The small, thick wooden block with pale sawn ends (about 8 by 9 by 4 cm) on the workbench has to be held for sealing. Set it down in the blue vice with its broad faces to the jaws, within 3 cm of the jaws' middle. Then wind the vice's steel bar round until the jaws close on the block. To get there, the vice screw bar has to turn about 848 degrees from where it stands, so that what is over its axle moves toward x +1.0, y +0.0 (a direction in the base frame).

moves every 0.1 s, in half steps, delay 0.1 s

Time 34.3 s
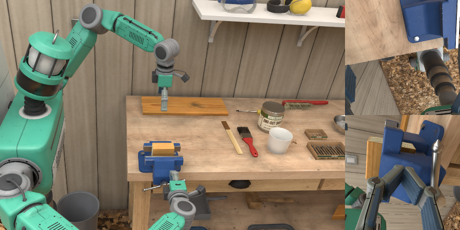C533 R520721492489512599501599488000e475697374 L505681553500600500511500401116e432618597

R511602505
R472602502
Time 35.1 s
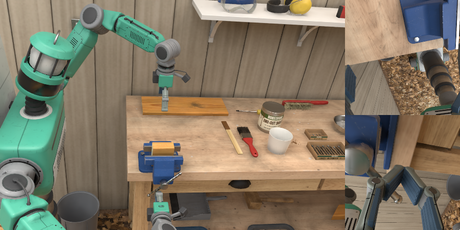C533 R502742490490512599501599488000e467706366 L505681553500600500511500401116e432618598

R483390507
R529396515
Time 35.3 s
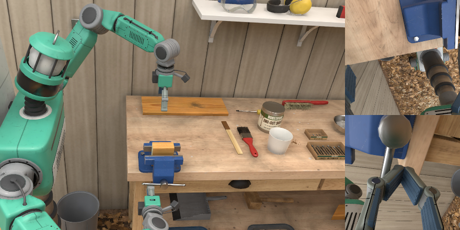C533 R498734489490513599501599487000e466703364 L505681552500600500511500401116e432618598

R565412518
R591450519e540484545 Le509504497
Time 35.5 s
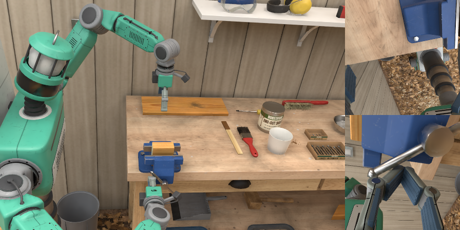C533 R503722490489513599501599487000e469694367 L504681553500600500511500401116e432618598

R602492517
R595536514
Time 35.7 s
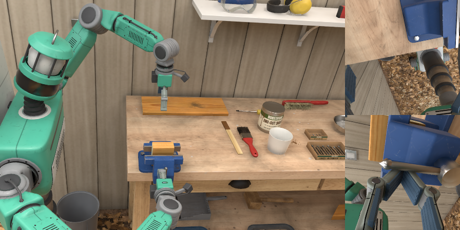C533 R510718492488513598501599487000e471694369 L504681553500600500511500401116e432619598

R580568511
R539596507
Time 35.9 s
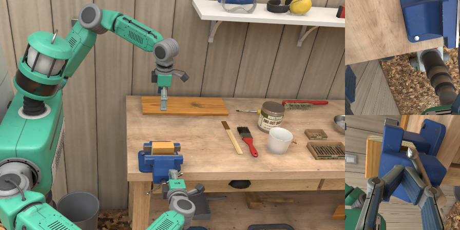C533 R522724494488512598501599488000e477699378 L504681553500600500511500401116e432619598

R496602502
R452596499
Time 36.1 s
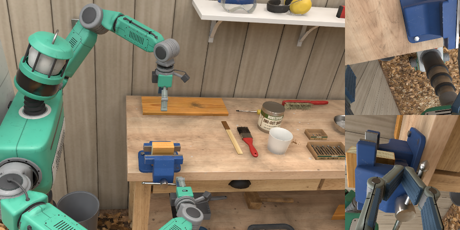C533 R525734494488512599501599488000e478705379 L504681553500600500511500401116e432619598

R422572497
R398532493
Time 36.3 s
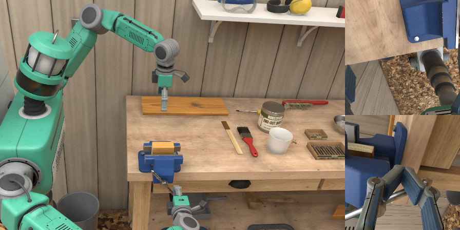C533 R520744494489512599501599488000e475709376 L505681553500600500511500401116e432619598

R389492491
R398450493
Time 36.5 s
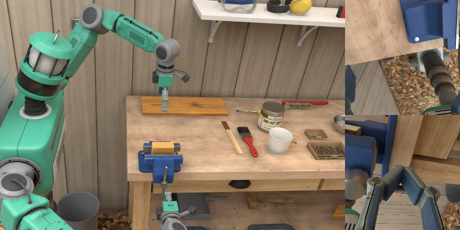C533 R510746493490512599501599488000e471709371 L505681553500600500511500401116e432619598

R415416497e473464462
R462394503
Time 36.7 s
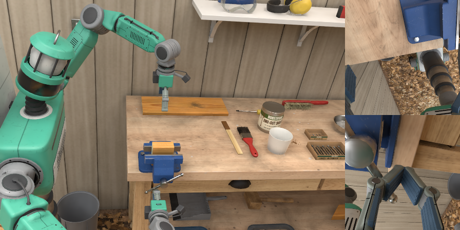C533 R502742492490512599501599488000e469708368 L505681553500600500511500401116e432619598

R500388510
R543398515
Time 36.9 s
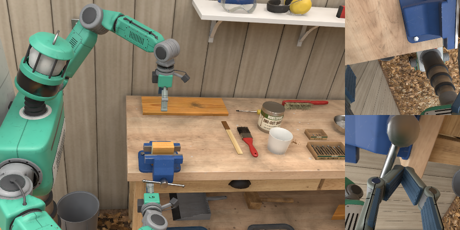C533 R498733491490513599501599487000e467703365 L505681552500600500511500401116e432619598

R574422520
R596466520
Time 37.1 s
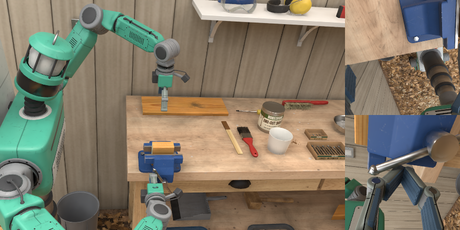C533 R502722492489513599501599487000e469696366 L504681552500600500511500401116e432619598

R602508517
R591548512
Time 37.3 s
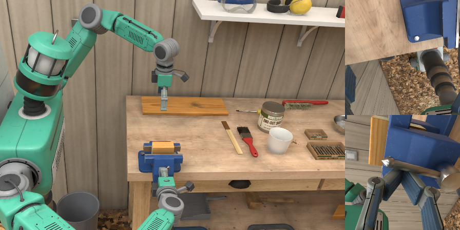C533 R514719494487513598501599487000e475694374 L504681553500600500511500401116e432619598

R566582509
R521600505
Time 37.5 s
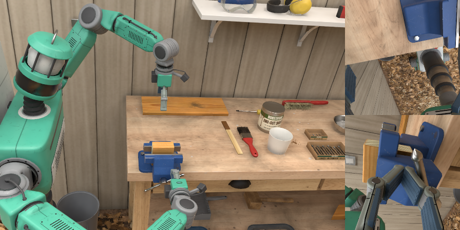C533 R521723495488512598501599488000e477696377 L504681553500600500511500401116e432619598

R480602501e494568505
R441590498
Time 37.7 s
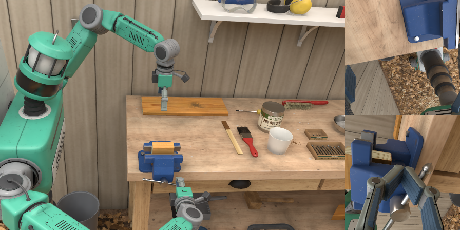C533 R525733495488512599501599488000e479702380 L505681553500600500511500401116e432619598

R411560495
R394514492
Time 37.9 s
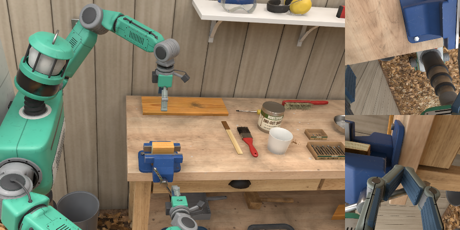C533 R520743495489512599501599488000e477709378 L505681553500600500511500401116e432619598

R392476491
R404442494
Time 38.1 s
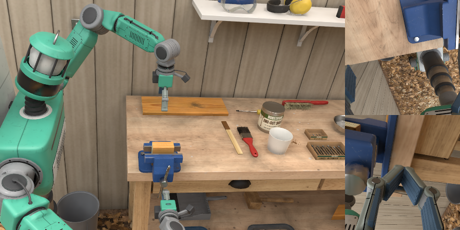C533 R511746494490512599501599488000e473710373 L505681553500600500511500401116e432619598

R431418498
R466414503
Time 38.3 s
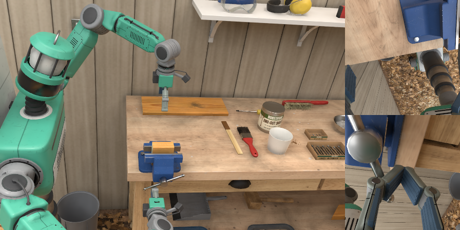C533 R500739493490512599501599488000e468705367 L505681552500600500511500401116e432619598

R492424509
R505440511
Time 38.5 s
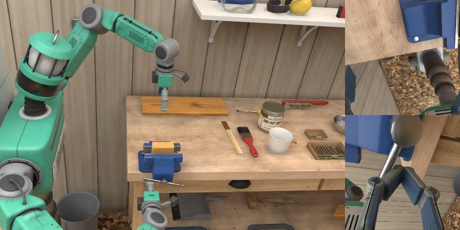C533 R498733492490513599501599487000e468702366 L505681552500600500511500401116e432619598

R509460508
R507478505
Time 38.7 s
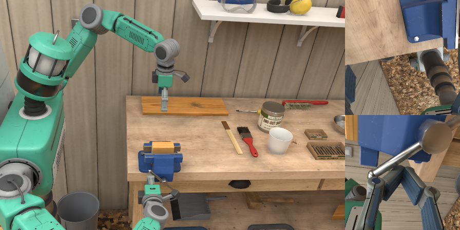C533 R499726493489513599501599488000e469697366 L504681553500600500511500401116e432619598

hold
hold
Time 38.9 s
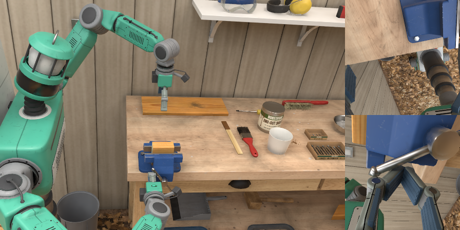C533 R499725494489513599501599487000e469697367 L504681553500600500511500401116e432619598

R501490503
R503486502
R505484503
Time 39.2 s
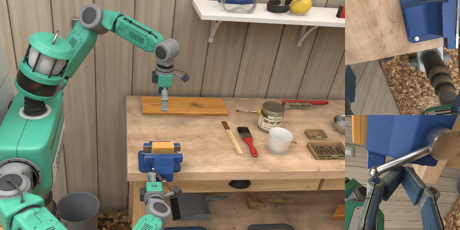C533 R499725494489512599501599488000e469697367 L505681553500600500511500401116e432619598

R508482503
R509480504
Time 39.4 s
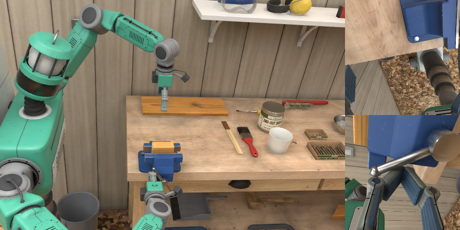C533 R500724494488513599501599487000e469697367 L505681553500600500511500401116e432619598

R512478504
R512476504
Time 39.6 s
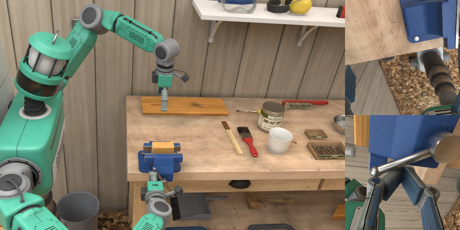C533 R500724494488513598501599487000e469696367 L504681553500600500511500401116e432619598

R515474503
R498498503500500500500
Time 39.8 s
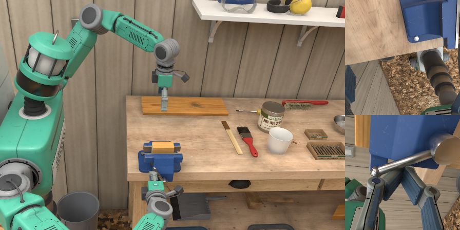C533 R500724494488513598501599487000e470696367 L504681553500600500511500401116e432619598

R496498502
hold
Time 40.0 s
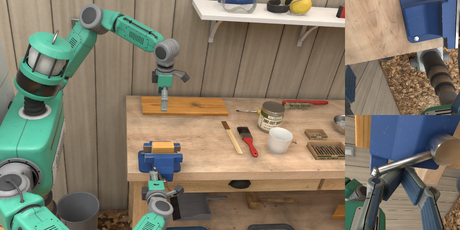C533 R500724494488513598501599487000e470696367 L504681553500600500511500401116e432619598

hold
hold
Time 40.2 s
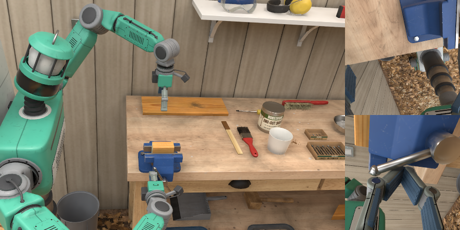C533 R500724494488513598501599487000e470696367 L505681553500600500511500401116e432619598

hold
R497500498
R492506490500500500540
R492508465500500500540
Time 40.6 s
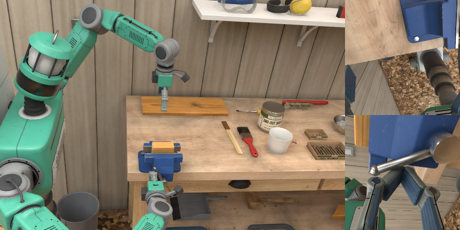C533 R500724493488513598501599487000e469696367 L505681553500600500511500401116e432619598

R497502442500502500540
R502490426501502498540
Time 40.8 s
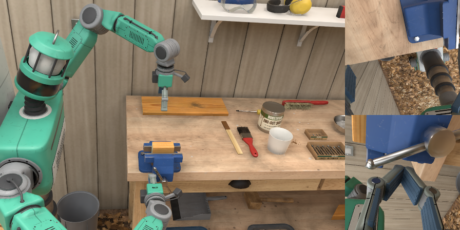C533 R499726488488513598501599487009e464697362 L505681553500600500511500401116e432619598

R506478421501500498540
R506472429500500500540
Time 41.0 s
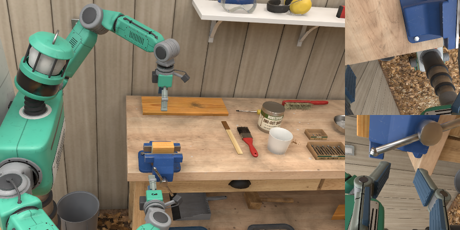C533 R500724480489512599501599488045e459695357 L505681553500600500511500401116e432619598

R504468442498500499540
R503474461498500499537
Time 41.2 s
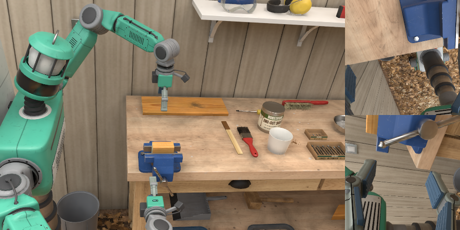C533 R501722474489512599501599488079e456694355 L505681553500600500511500401116e432619598

R500482478
R500490493
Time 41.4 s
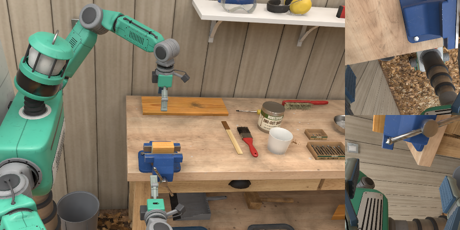C533 R501719469489513599502599487107e453693353 L504681553500600500511500401116e432619598

hold
hold
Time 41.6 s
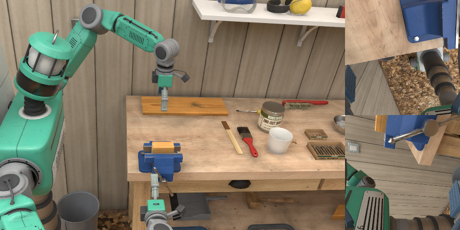C533 R502719467489513599501599487116e452692352 L505681553500600500511500401116e432619598

hold
R497496501
hold
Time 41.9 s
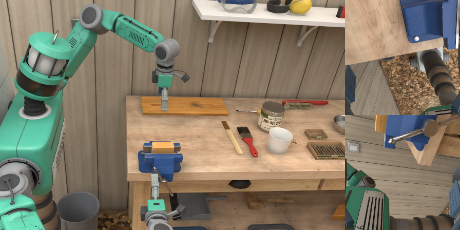C533 R502719467489513599501599487116e452692352 L505681553500600500511500401116e432619598

hold
hold
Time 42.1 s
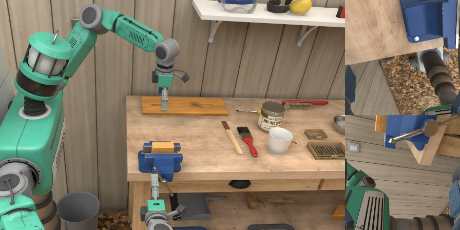C533 R501719467489513599501599487116e452692352 L505681553500600500511500401116e432619598

hold
hold
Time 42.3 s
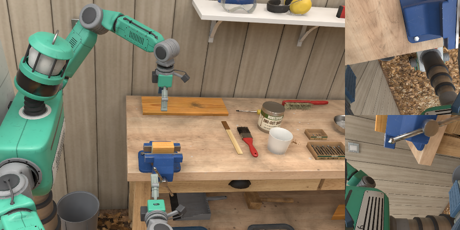C533 R501719467489513599501599487116e452692352 L505681553500600500511500401116e432619598

hold
hold
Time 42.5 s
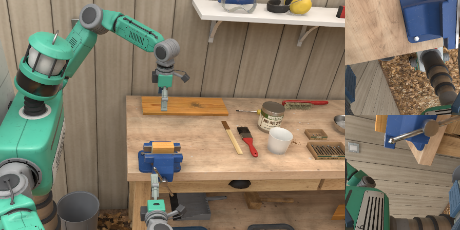C533 R501719467489513599501599487116e452692352 L505681553500600500511500401116e432619598

hold
hold
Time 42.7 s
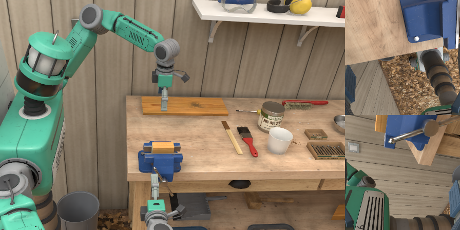C533 R501719467489513599501599487116e452692352 L505681553500600500511500401116e432619598

done
